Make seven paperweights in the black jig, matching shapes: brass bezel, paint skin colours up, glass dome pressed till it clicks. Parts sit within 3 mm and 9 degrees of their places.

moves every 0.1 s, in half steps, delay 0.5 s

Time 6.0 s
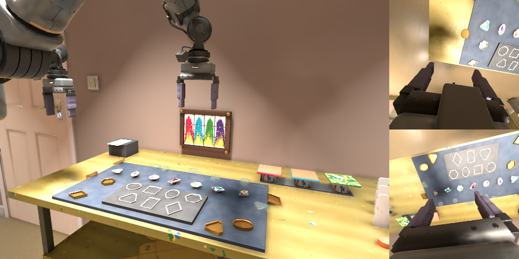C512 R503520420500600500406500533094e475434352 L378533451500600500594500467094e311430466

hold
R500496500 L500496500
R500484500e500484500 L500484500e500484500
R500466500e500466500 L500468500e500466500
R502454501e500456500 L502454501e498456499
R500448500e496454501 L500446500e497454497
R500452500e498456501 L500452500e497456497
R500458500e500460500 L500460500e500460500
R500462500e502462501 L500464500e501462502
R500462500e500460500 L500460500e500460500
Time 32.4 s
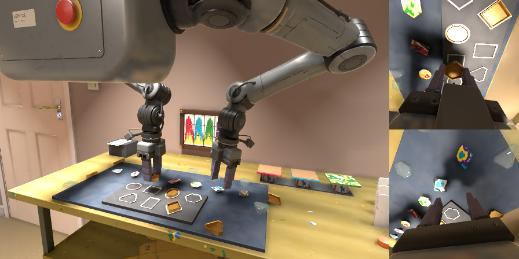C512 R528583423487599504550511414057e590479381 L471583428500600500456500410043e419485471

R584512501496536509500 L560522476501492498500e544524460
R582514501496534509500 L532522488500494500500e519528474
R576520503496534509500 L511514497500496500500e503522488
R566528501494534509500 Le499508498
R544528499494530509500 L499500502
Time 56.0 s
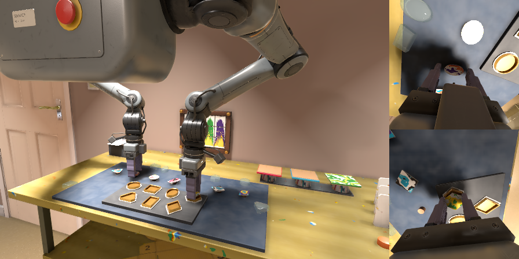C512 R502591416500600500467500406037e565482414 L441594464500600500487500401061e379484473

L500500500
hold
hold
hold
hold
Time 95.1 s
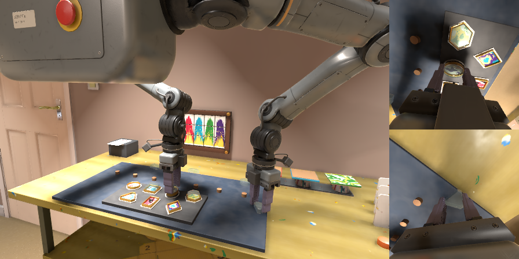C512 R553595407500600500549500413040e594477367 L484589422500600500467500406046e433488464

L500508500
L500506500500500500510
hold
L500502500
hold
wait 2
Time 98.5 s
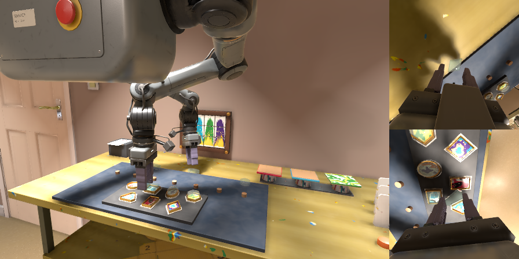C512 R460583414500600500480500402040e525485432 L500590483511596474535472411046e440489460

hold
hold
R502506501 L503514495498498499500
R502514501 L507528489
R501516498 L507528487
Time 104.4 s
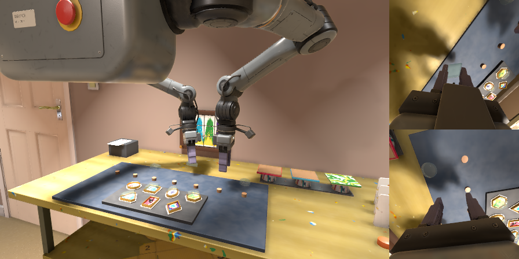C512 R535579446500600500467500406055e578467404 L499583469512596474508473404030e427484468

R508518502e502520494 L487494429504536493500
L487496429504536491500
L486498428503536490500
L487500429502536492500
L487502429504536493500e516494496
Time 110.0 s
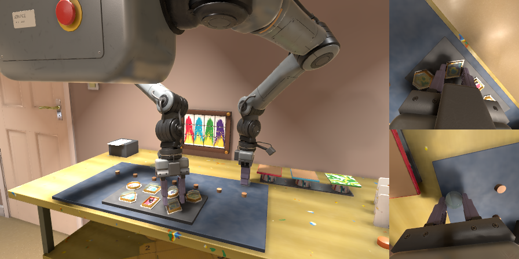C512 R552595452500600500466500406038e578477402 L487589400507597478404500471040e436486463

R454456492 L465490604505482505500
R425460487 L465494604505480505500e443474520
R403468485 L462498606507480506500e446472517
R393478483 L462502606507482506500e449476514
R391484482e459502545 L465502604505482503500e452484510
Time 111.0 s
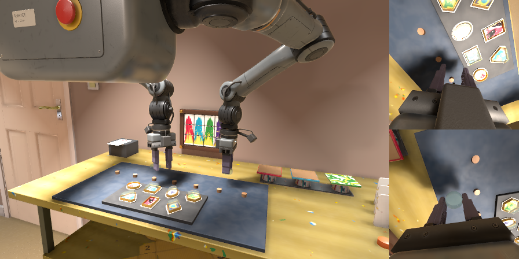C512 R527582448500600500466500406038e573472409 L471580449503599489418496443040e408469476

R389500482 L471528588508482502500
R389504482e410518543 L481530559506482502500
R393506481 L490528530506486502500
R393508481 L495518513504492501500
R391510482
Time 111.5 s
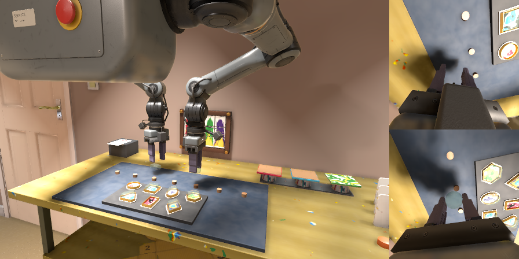C512 R497580443500600500466500406038e555477423 L461583478501600496431498428040e400469477

R394514485
R405520486
R433522487
R463520492
R488512499
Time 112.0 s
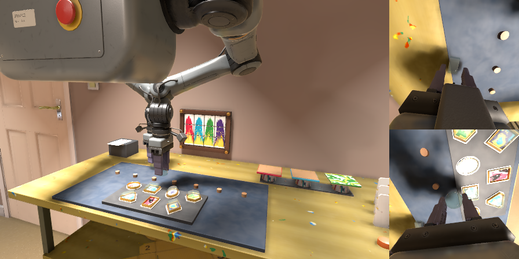C512 R470581438500600500466500406038e535482431 L457589489500600500440500420040e400473476

R496504501
hold
hold
R502506499e498496501 L502516501
R502514499 L504530501500502500500e505532495
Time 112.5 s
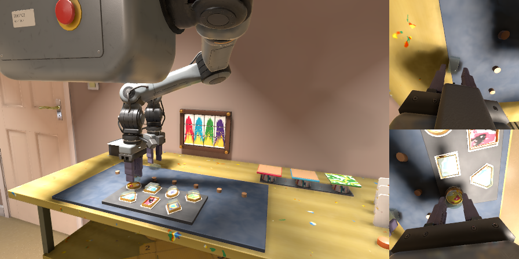C512 R448587435500600500466500406038e514489432 L457589489500600500440500420040e400473476

R502516501 L502530499e505532495
R500514500500498500500 L500520500500500500460e503520497
R500514500 L500510500
R500516500
R500522500
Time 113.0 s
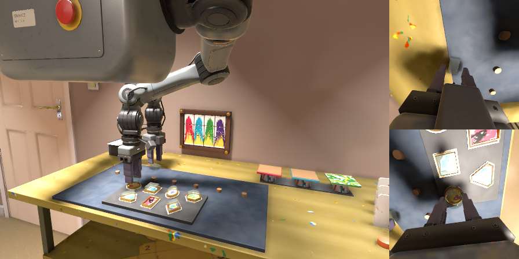C512 R448588435500600500466500406038e514489432 L457591489500600500440500420040e401476476

R500526500
hold
hold
R500516500
R500504500
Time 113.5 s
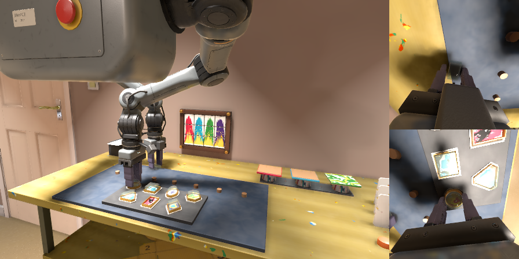C512 R448591435500600500467500406038e513490432 L458595489500600500439500420025e401479475

R500496500
R500488500
R500488500
hold
hold
R500502500
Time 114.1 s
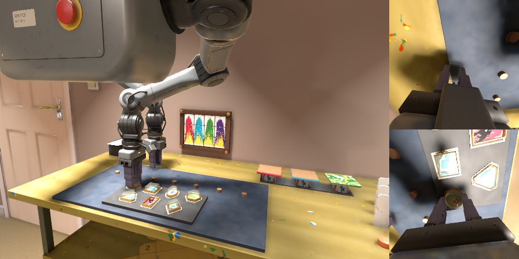C512 R448591435500600500467500406038e514490432 L457595489500600500439500420025e401479475

R500506500
R500508500
R500506500500500500510
R500504500
hold
hold
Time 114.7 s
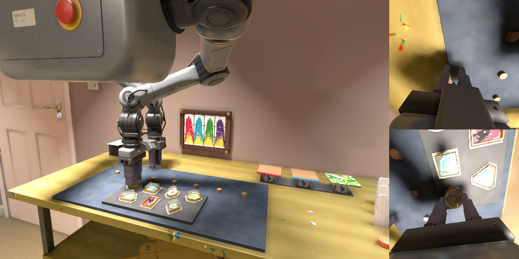C512 R448590435500600500467500406038e514490432 L457595489500600500439500420025e401479475

hold
hold
R500486500
R502470499500500500540 L500498500
R516458496500500500540 L500488500
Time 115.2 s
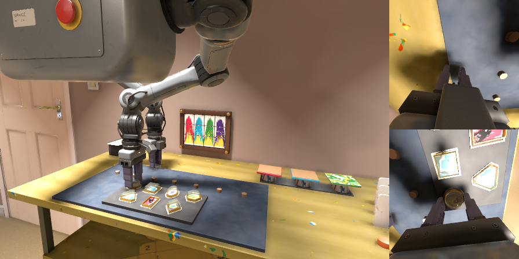C512 R448591435500600500467500406048e514490432 L457595489500600500439500420025e401479475

R532452490500500500540e533464509 L501472498500502500500
R556454482500500500540e551444509 L504460486500510500500
R579462473500500500532e572446502 L504456470500520500500
R591474468e583466490 L510462445500528500500
R593482466e587478481 L511468424499532502500
R594488464 L511476416499534502500
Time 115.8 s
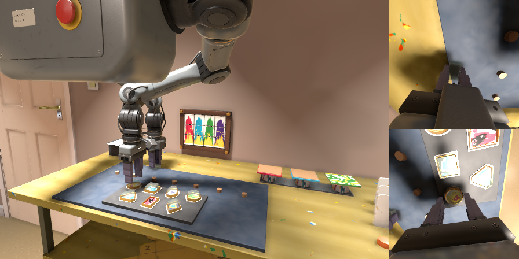C512 R450584434500600500467500406054e518485433 L457593489500600500439500421025e400477476

R593492466 L512484414500536500500
R593494466 L510488412500534500500e521492499
R593496466 L510492412500534500500e532492498
R595498467 L512494412498534499500
R595500467e593496429 L512496412498534499500
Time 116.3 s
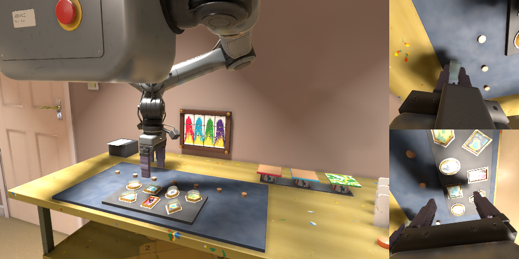C512 R470576427500600501467500406088e536476431 L459584477500600500425500434025e399471477

R591502468 L512498412500534500500
R582504470 L513502410499534502500
R561502479 L512504412499534502500
R539502485 L510506412500534500500
R518502494 L510508412500534500500e568516476
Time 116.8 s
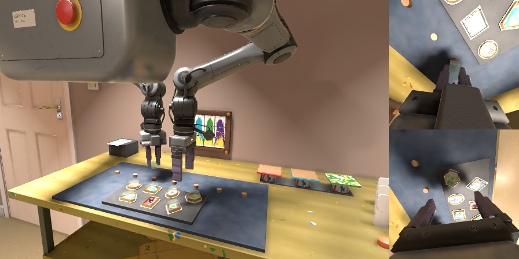C512 R499574417500600500467500406093e567472414 L462580451500600500406500466025e408469476

L510512414500536500500e569518472
L511516418500536500500e566526468
L509520426500534500500e560528466
L507522448500528500500e544522472
L505520472498522499500e523514483
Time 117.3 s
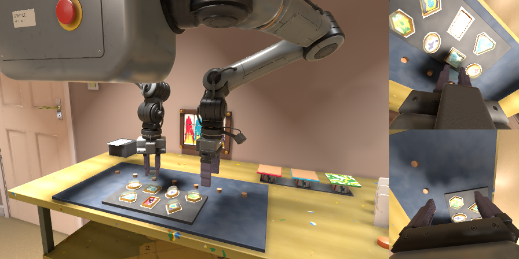C512 R516575411499600500467500406093e581471400 L466581426500600500400500498025e425473471

L503512490498514499500
hold
hold
hold
hold
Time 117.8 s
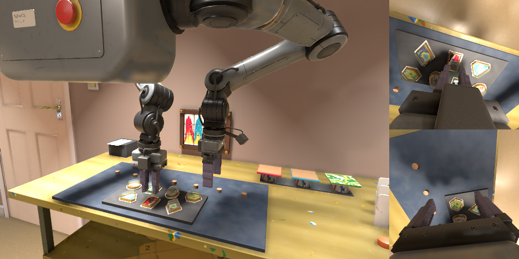C512 R516575411500600500467500406093e580471400 L468586408500600500404500529025e438479464

hold
L500498500
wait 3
L499508502
L499514502
L500514500
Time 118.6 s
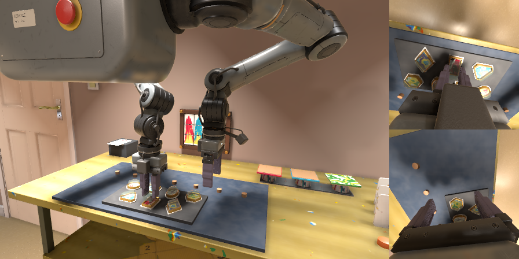C512 R516575411500600500467500406093e580471400 L468587407500600500405500533025e438479464

L501514498
L500514500
L500516500
L500520500
L500526500e493528496
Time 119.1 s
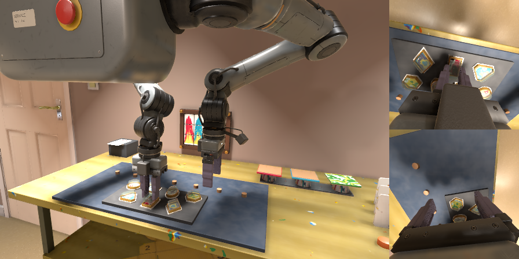C512 R516575411500600500467500406093e580471400 L468589407500600500405500533025e438481463

Le490528497
hold
R502498499 L500516500e492520498
L500504500e490518499
L500496500e491508502
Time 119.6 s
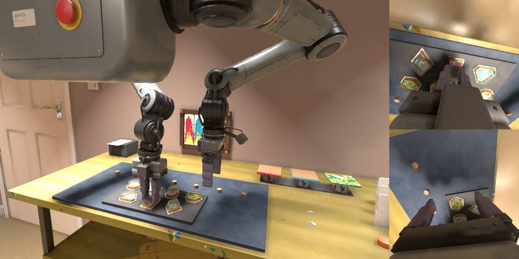C512 R516575411500600500467500406093e580471400 L468591407500600500406500533025e438483463

L500488500
L500488500
hold
hold
L500502500
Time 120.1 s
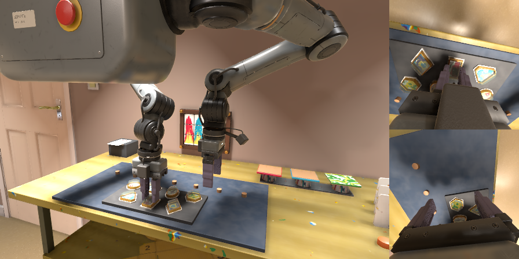C512 R516575411500600500467500406093e581471400 L468591407500600500405500533025e436485464

L500506500
L500508500
L500506500502500501510
hold
hold
L500500500
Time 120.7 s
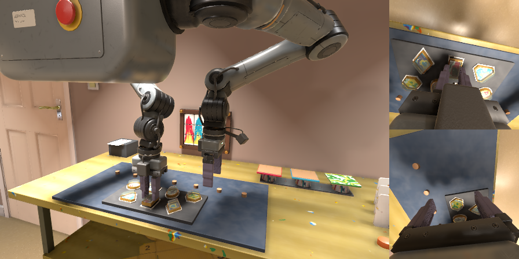C512 R516574411500600500467500406093e581471400 L468589407500600500405500533025e436485464

hold
hold
hold
hold
L500488500
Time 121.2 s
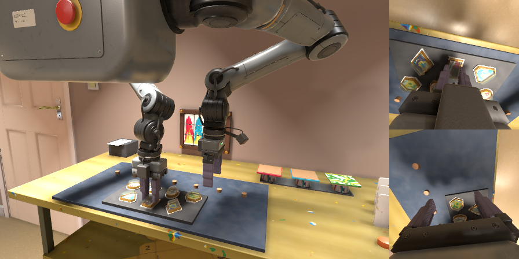C512 R516574411500600500467500406093e581471400 L468591407500600500405500533025e436486463

L500472500500500500540
L499460502500500500540
L495450503500500500540
L484440504500500500540
L475436508500500500540
L461444515500500500540
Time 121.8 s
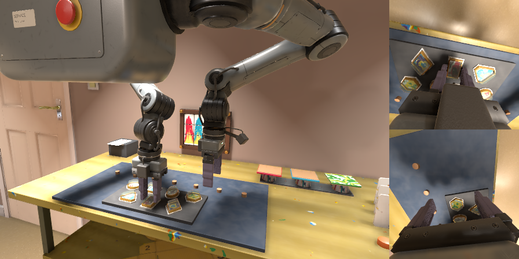C512 R516574411500600500467500406093e581471400 L468589407500600500405500533035e436484464

L454456517500500500533
L462474513
L475488508
L487496503
hold
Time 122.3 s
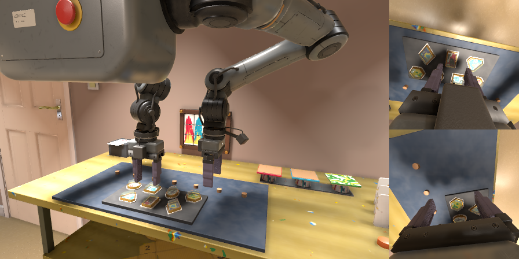C512 R516574411500600500467500406093e581471400 L464573409500600500405500533068e431473468

hold
hold
hold
hold
hold
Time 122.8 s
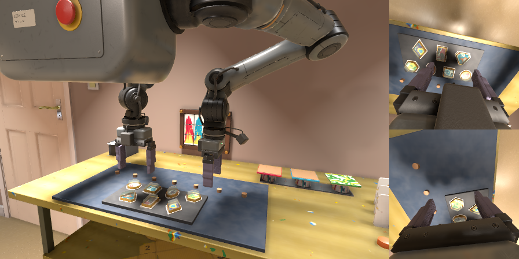C512 R516574411500600500467500406093e581471400 L456568411500600500405500533093e426470471

hold
hold
hold
hold
hold
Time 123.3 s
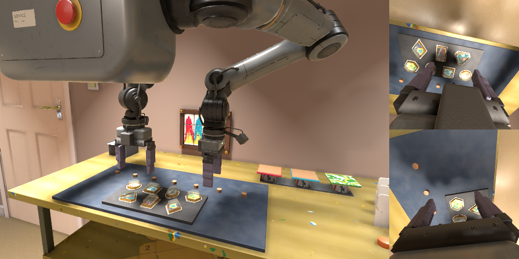C512 R516574411500600500467500406093e581471400 L456568411500600500405500533093e426470471

hold
hold
hold
hold
hold
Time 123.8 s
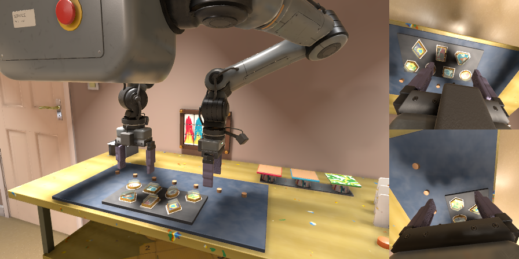C512 R516574411500600500467500406093e581471400 L456568411500600500405500533093e426470471

done
